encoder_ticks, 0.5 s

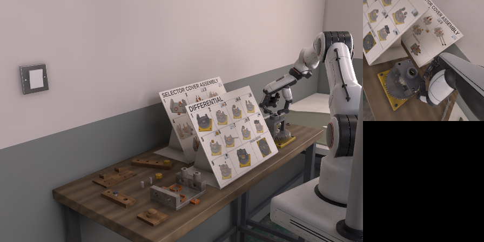R joints 44 47 61 13 88 -126, 636 -374 963, 0 0 -100, 72 69 0, 6, tips 24 48 155, 25 86 157, 9 63 101, -14 56 91, -31 56 83. Torso joints 516. Base. Camera -458 970 1457, 77 -57 -29, -60 -80 -2
2552,2586,2741,2195,3053,619,6,24,48,155,25,86,157,9,63,101,-14,56,91,-31,56,83,516,0,0,2048

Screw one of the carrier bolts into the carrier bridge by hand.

2551,2590,2749,2203,3039,623,5,24,48,155,25,85,157,9,62,105,-14,56,94,-30,55,84,515,0,0,2048
